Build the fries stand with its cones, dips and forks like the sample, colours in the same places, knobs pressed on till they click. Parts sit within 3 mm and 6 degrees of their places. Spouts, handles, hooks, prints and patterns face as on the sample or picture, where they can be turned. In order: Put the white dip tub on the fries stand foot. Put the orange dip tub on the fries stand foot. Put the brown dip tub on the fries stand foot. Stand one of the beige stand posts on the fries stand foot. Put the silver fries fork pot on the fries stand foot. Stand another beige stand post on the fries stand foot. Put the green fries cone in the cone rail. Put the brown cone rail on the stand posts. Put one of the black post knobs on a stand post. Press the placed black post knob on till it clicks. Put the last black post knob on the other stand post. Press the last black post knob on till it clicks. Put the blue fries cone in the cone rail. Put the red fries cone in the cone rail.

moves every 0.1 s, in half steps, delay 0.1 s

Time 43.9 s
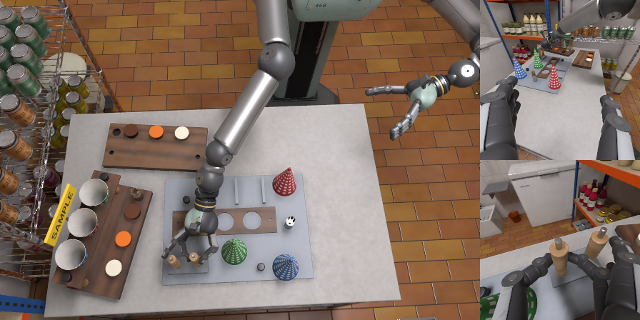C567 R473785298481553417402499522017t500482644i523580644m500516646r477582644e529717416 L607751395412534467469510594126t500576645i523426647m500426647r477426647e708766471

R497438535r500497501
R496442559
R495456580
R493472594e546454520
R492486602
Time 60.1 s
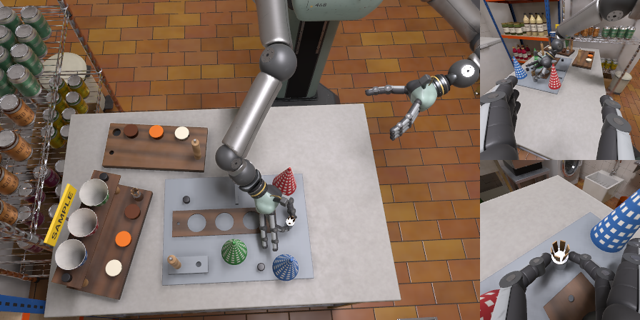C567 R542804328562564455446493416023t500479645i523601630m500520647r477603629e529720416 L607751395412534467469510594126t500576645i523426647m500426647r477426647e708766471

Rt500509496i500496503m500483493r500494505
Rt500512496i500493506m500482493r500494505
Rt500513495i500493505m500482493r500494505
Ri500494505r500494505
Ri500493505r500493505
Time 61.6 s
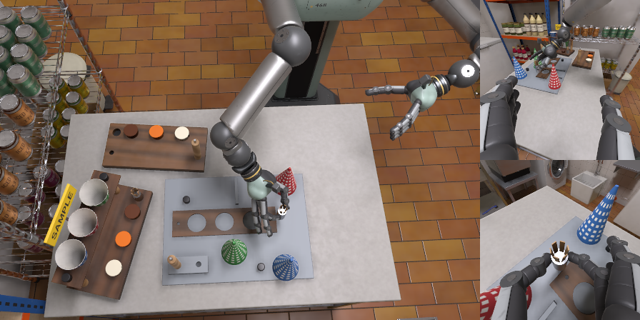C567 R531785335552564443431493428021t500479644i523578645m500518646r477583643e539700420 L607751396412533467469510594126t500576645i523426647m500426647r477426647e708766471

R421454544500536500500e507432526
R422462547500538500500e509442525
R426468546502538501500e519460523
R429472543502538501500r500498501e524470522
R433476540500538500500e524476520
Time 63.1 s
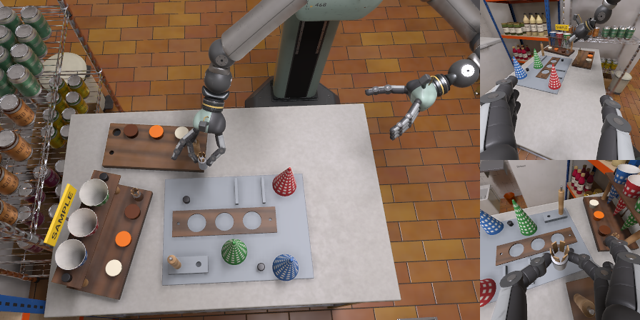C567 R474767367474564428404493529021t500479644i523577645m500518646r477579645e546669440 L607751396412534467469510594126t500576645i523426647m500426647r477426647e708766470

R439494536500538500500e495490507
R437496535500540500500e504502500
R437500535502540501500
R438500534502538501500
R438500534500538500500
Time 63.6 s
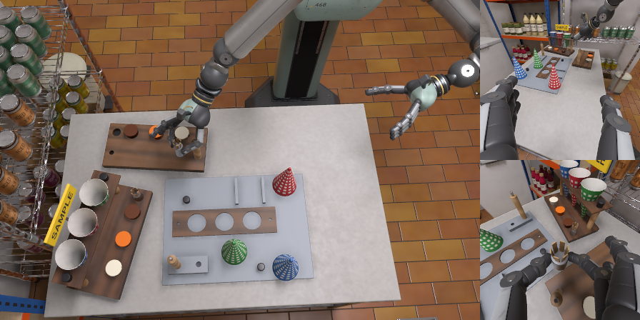C567 R457767377450564442421493561021t500479644i523577645m500518646r477579645e546669440 L607751396412534467469510594126t500576645i523426647m500426647r477426647e708766471

R435502535500540500500e494518483
R432506536500540500500
R432508538500540500500e491530473
R432510538500538500500
R430512537499538502500
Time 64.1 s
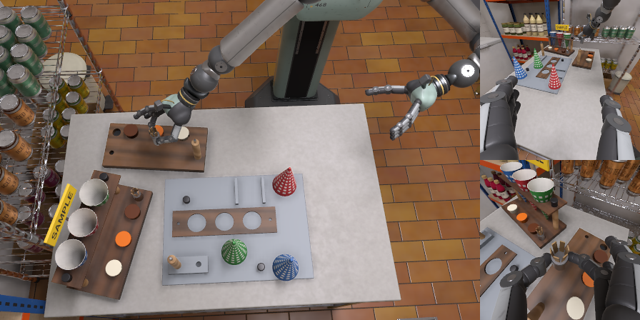C567 R439768387432564464448493585021t500479644i523577645m500518646r477579645e543674434 L607751396412534467469510594126t500576645i523426647m500426647r477426647e708766471

R427516538501540503500
R426522542502540501500e452530468
R424526541500538500500e443528471
R421534542500538500500e447550464
R422544540500538500500e451568460
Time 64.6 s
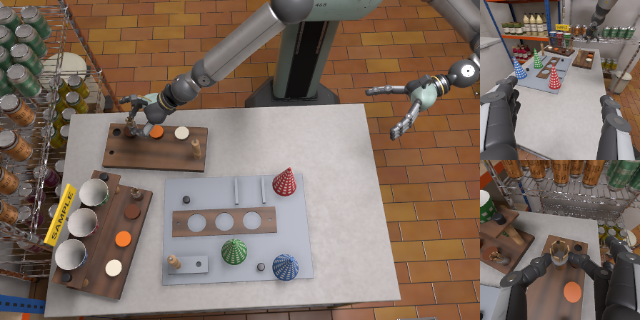C567 R419774398424564491482493598021t500479644i523577645m500518646r477579645e530684426 L607751396412534467468510594126t500576645i523426647m500426647r477426647e708766471

R426558540500538500500
R432570536500534500500
R448576529500528500500e448580473
R464572520499522502500e466580478
R482552512499512502500e480558486
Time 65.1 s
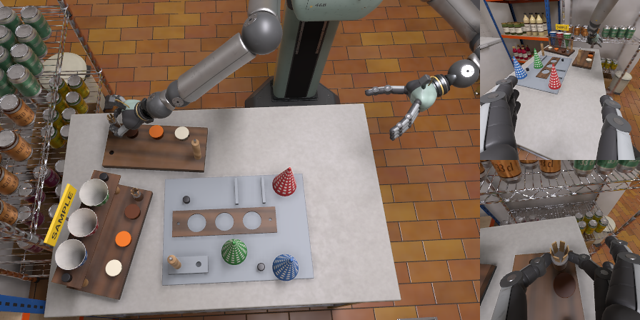C567 R401792408425564515514493599021t500479644i523577645m500518646r477579645e515703418 L607751395412534467468510594126t500576645i523426647m500426647r477426647e708766471

R493530506500506500500
R499512502
R501502503
hold
hold
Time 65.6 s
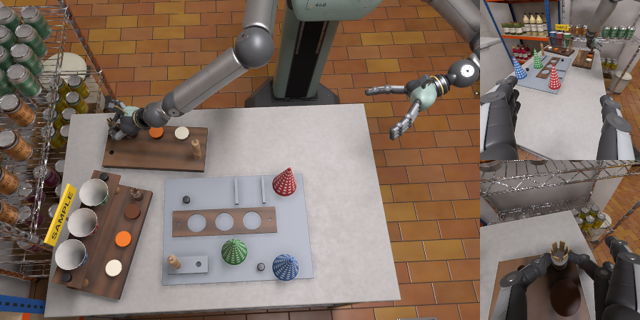C567 R400798409425564519518493598021t500479644i523577645m500518646r477579645e514707417 L607751396412534467469510594126t500576645i523426647m500426647r477426647e708766471

hold
hold
hold
R502498501
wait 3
R499500502498500499500
R499502502497498501500
R499504502497498501500
R500506500498498499500
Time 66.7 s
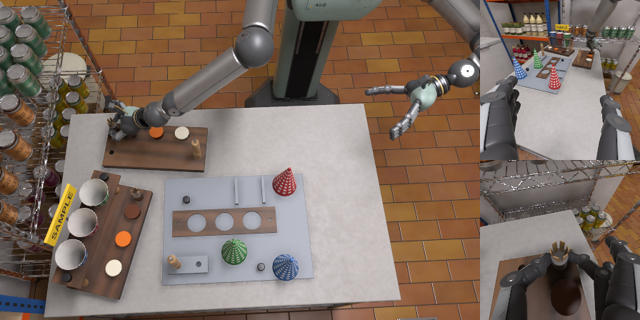C567 R400799408425564517517494598021t500479644i523577645m500518646r477579645e514708417 L607751395412534467469510594126t500576645i523426647m500426647r477426647e708766471

R499506502
R499506502
R499506502
R501506503e503514497
R501504503e512518496
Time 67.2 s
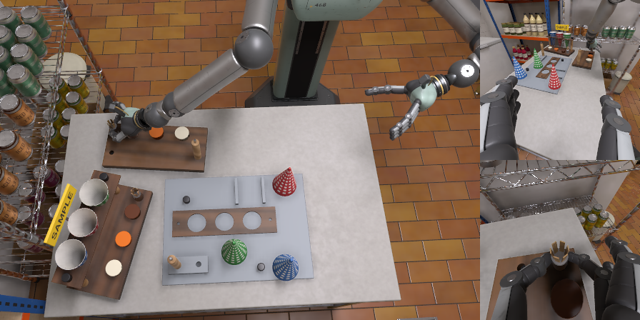C567 R400801408425564516517494598021t500479644i523577645m500518646r477579645e513709417 L607751395412534467469510594126t500576645i523426647m500426647r477426647e708766471

Re512518496
hold
hold
R501502503
R501504503
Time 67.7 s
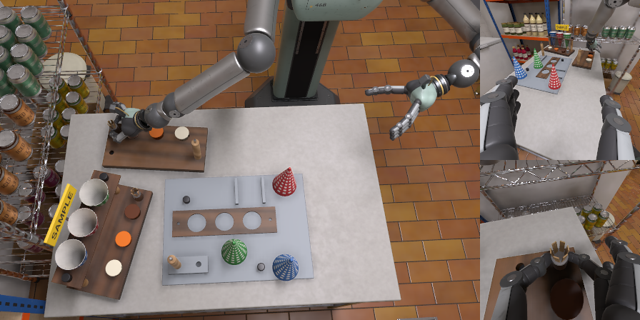C567 R400801408425564516517494598021t500479644i523577645m500518646r477579645e515712417 L607751395412534467469510594126t500576645i523426647m500426647r477426647e708766471

R499506502
R499508502
R501506503
R501504503t500510497m500487496
Rt500503499m500495499
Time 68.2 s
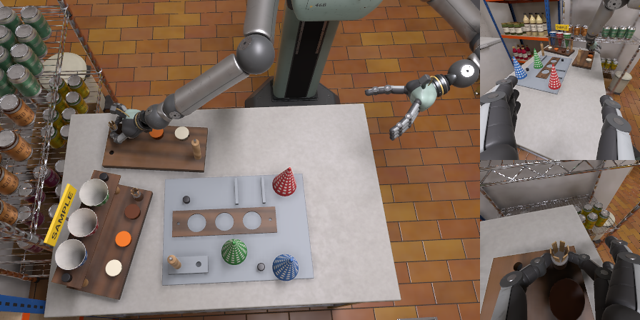C567 R400803408425564516517494598021t500479644i523577645m500518646r477579645e514713416 L607751395412534467469510594126t500576645i523426647m500426647r477426647e708766471

Rt500499500m500501500
hold
Rt500499500
Rt500499500m500500499
Rt500496500i500505498m500503500r500504498
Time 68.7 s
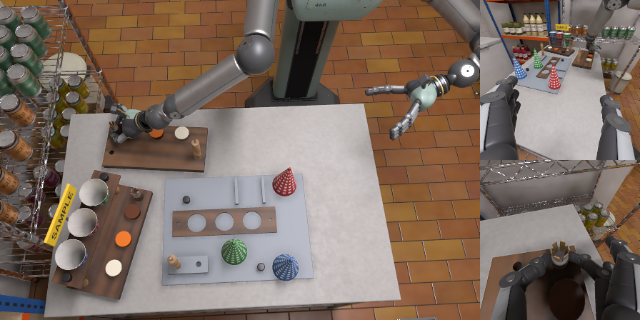C567 R400804408425564516517494598025t500477644i523577645m500520646r477579645e514713416 L607751395412534467469510594126t500576645i523426647m500426647r477426647e708766471

Rt500492500i500511495m500508500r500511494
Rt500492500i500513493m500509500r500516490
Rt500495500i500516490m500506500r500516489
Ri500515490r500512491
Ri500511492r500509493
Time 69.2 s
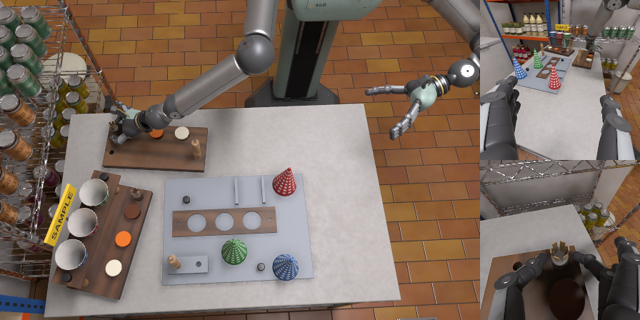C567 R400804408425564516517494598041t500470645i523593636m500528646r477595635e514713416 L607751395412534467469510594126t500576645i523426647m500426647r477426647e708766471

Ri500506495
Ri500502498r500503497
hold
Ri500503498r500501499
Ri500504496
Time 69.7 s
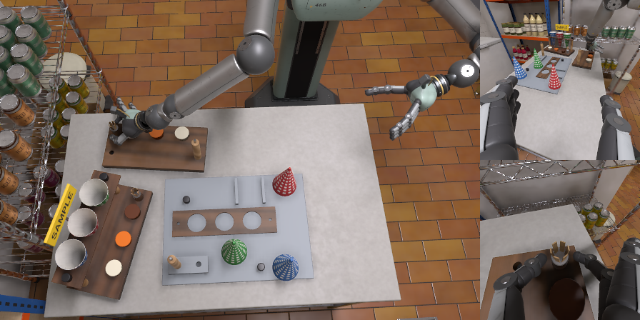C567 R400804408425564516517494598041t500470645i523599632m500529646r477602629e514713416 L607751395412534467469510594126t500576645i523426647m500426647r477426647e708766471

hold
Ri500502498e489492502
Re479482505
Re478476506
R502494501
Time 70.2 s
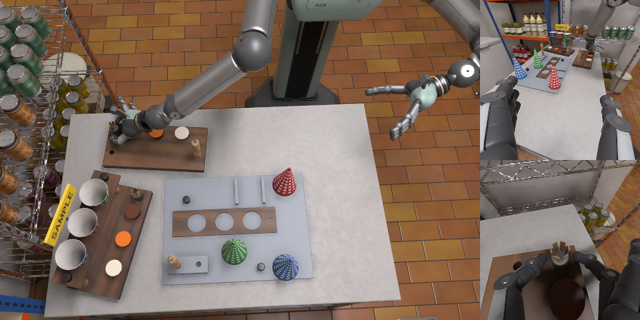C567 R400804408425564517517494598041t500470645i523603629m500529646r477602629e511709417 L607751395412534467469510594126t500576645i523426647m500426647r477426647e708766471

R507490498e513500499
R518480498e531502497
R527468498e544496498
R532448495499496502500
R534432494499492502500
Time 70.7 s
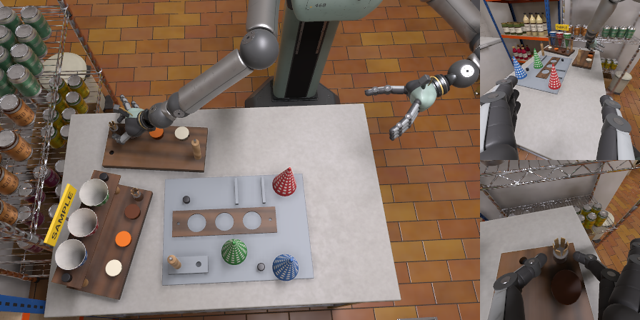C567 R405797407425564515515494599041t500470645i523603629m500529646r477602629e520706417 L607751395412534467469510594126t500576645i523426647m500426647r477426647e708766470

R535418488498486499500
R536412480500478500500
R541410471500472500500e556440526
R551416462500468500500e557442531
R557430458499466502500e552444533
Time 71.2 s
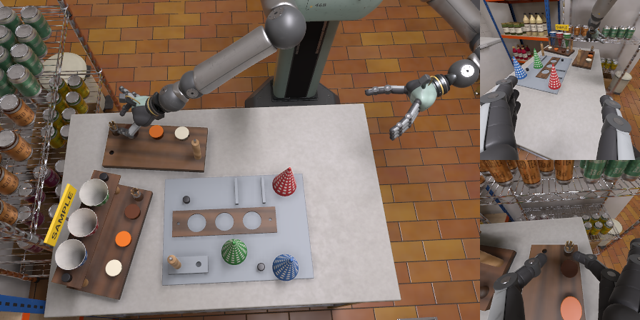C567 R416774399423564498494495600041t500470645i523603629m500529646r477602629e535690423 L607751396412534467469510594126t500576645i523426647m500426647r477426647e708766470

R563440454497464501500e549450534
R564452452497464501500e548464532
R562462451500462500500
R562470451500462500500
R562474451498464499500e515462532
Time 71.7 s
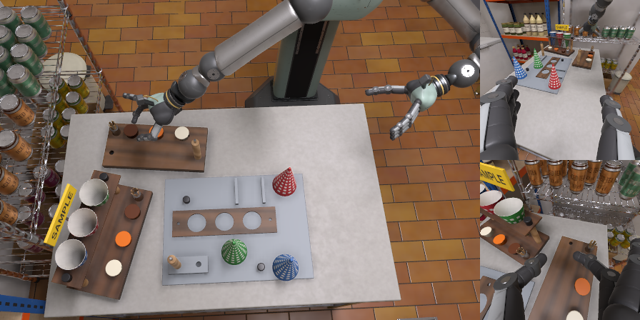C567 R433762385428563471460495591041t500470645i523603629m500529646r477602629e548680432 L607751395412534467469510594126t500576645i523426647m500426647r477426647e708766470

R561480453498462499500e492444536
R556482455497462501500e488450532
R556484455497464501500e488464525
R559488454498462499500
R559490454498462499500
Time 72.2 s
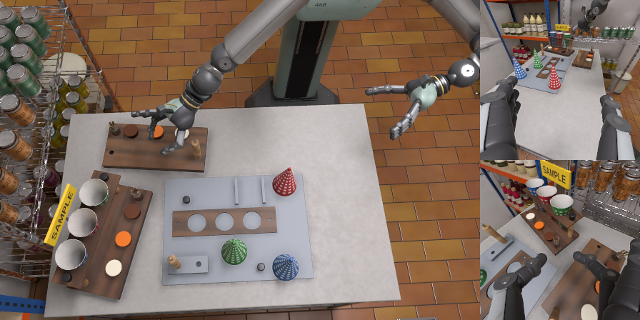C567 R450757371442562447431496572041t500470645i523603629m500529646r477602629e547669440 L607751396412534467469510594126t500576645i523426647m500426647r477426647e708766471

R557492453498462499500
R556492455498462499500e485490505
R556492455498462499500e480488503
R554494455499464497500
R557496453499462497500
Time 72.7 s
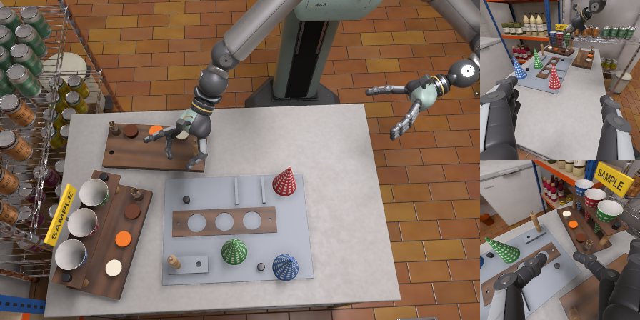C567 R466755357464561430410497544041t500470645i523603629m500529646r477602629e544666442 L607751396412534467469510594126t500576645i523426647m500426647r477426647e708766471

R559498452498462499500
R560498450496462499500
R560500450498462499500e465506486
R561500449499460497500
R562498447499462497500e476524473
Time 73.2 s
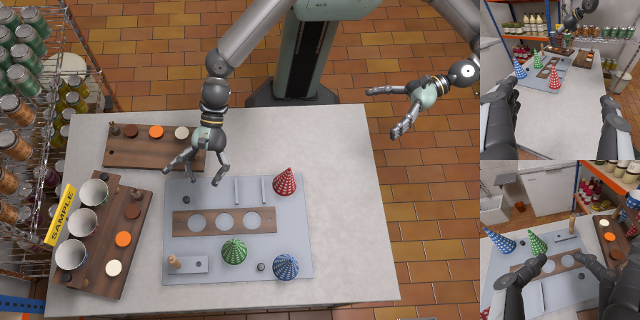C567 R484755342492561421400498509041t500470645i523603629m500529646r477602629e537667439 L607751396412534467469510594126t500576645i523426647m500426647r477426647e708766470

R564500446498462499500e492538465
R572502442498462499500e496546462
R573502440499464497500e492550460
R573502439499464497500e490556460
R579504436499464497500e487560461
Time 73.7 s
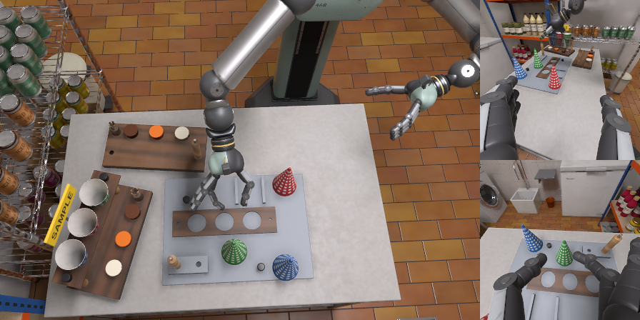C567 R504756325520560422403499474041t500470645i523603629m500529646r477602629e536679429 L607751395412534467468510594126t500576645i523426647m500426647r477426647e708766471

R575504439498470499500e488560465
R572500442498474499500e487560467
R556498455499480497500e484550474
R537498471499488497500e488536482
R516498487
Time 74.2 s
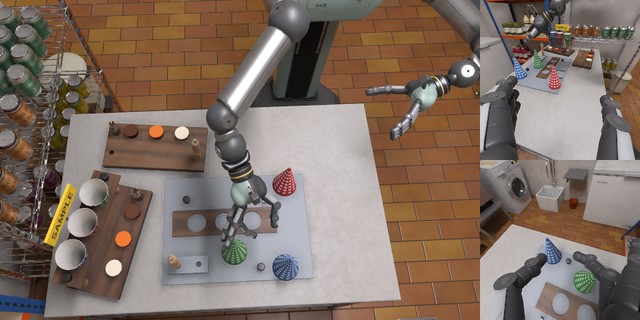C567 R521757311537559428411500454041t500470645i523603629m500529646r477602629e533692423 L607751395412534467469510594126t500576645i523426647m500426647r477426647e708766471

hold
R499498504
hold
hold
hold
hold
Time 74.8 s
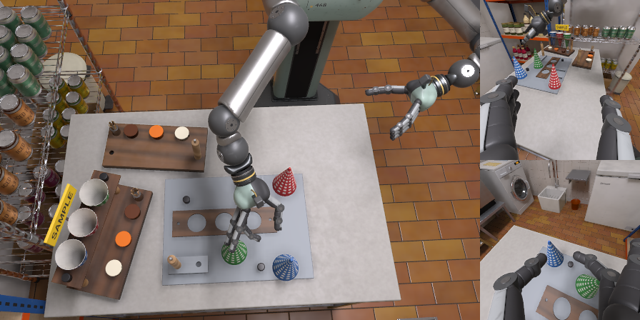C567 R522757310537559428411500454041t500470645i523603629m500529646r477602629e533692422 L607751395412534467469510594126t500576645i523426647m500426647r477426647e708766471

R497500503
hold
R497498503
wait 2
B500498500
B500490500
B500478500
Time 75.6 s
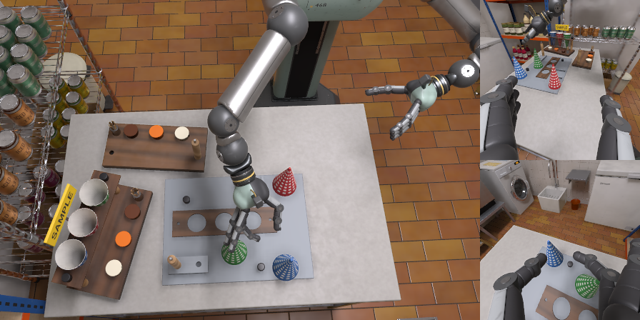C567 R521757310537559428411500454041t500470645i523603629m500529646r477602629e531692422 L607751395412533467469510594126t500576645i523426647m500426647r477426647e706766471

B500465500
B500454500
B501446500
B501441500
B501437500
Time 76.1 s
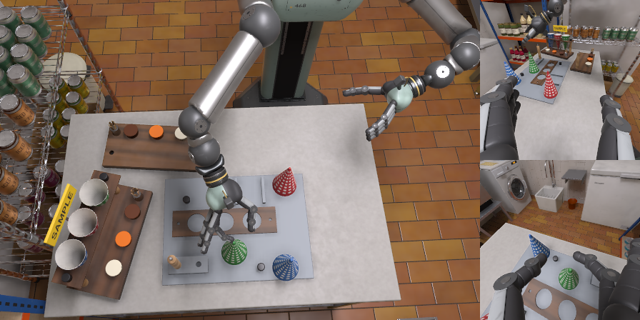C567 R497757309537559428411500454041t500470645i523603629m500529646r477602629e505692421 L583751394412534467469510594126t500576645i523426647m500426647r477426647e681766469

B500436500
B500436500
B500440500
B501448500
B501456500
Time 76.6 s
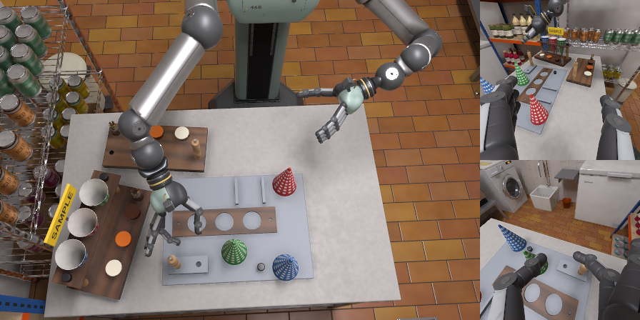C567 R463757307537559428411500454041t500470645i523603629m500529646r477602629e473692419 L549751393412534467469510594126t500576645i523426647m500426647r477426647e648766468

B500465500
B500477500
B500489500
hold
hold
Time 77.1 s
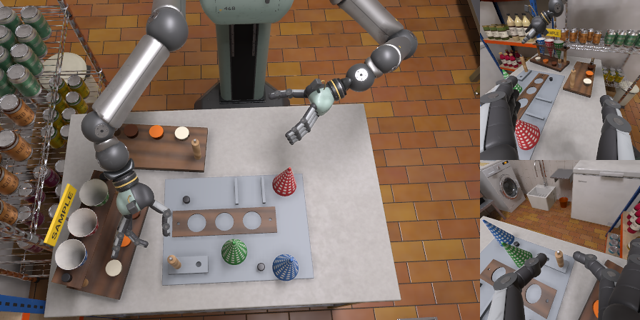C567 R449757307537559428411500454041t500470645i523603629m500529646r477602629e462692419 L535751392412534467469510594126t500576645i523426647m500426647r477426647e637766467

hold
hold
hold
hold
hold
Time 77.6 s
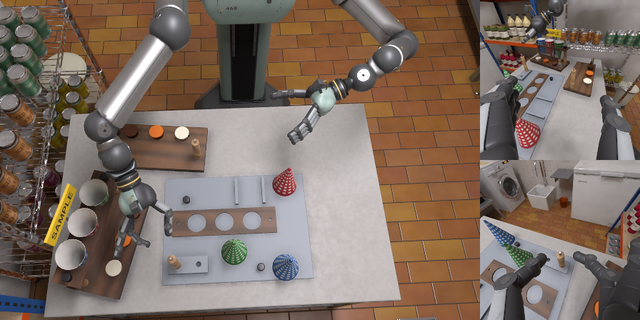C567 R450757307537559428411500454041t500470645i523603629m500529646r477602629e462692418 L536751392412534467468510594126t500576645i523426647m500426647r477426647e637766467

hold
R504510501500502500500
R508526501502504501500
R511548500504508501500
R513566499506512502500
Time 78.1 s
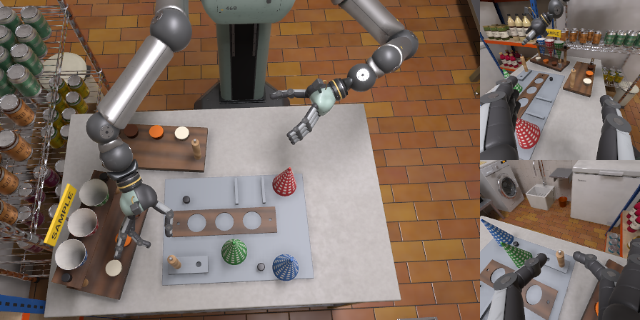C567 R451761306535560428410500456041t500470645i523603629m500529646r477602629e465695418 L536751392412534467468510594126t500576645i523426647m500426647r477426647e637766467

R511576500505514504500
R508572501505514504500
R503554503504510501500e509526493
R499536504502506501500e500516496
R497518503
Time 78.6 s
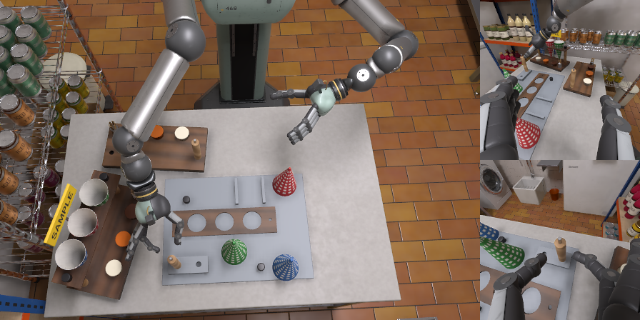C567 R454779306526564428406500466041t500470645i523603629m500529646r477602629e470701417 L537751392412534467468510594126t500576645i523426647m500426647r477426647e637766467

hold
hold
hold
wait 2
R499496504
hold
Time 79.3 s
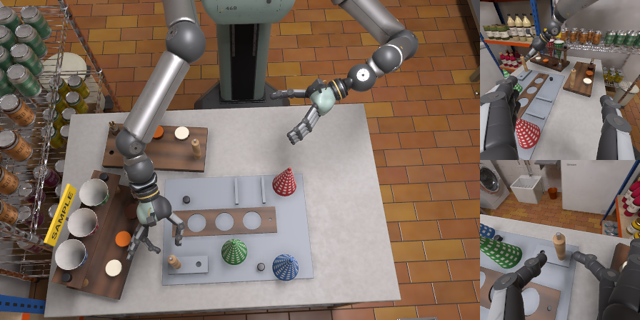C567 R454780306526564428406500466041t500470645i523603629m500529646r477602629e471702417 L537751392412534467468510594126t500576645i523426647m500426647r477426647e637766467

hold
hold
R500504496
R502510490
R503518486
R505522481
